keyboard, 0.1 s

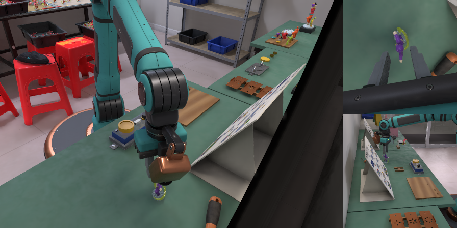R -1 470 434, 0 100 0, 92 0 38, 36. Camera 570, 4 57 82, 100 -6 0

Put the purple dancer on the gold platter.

> f7
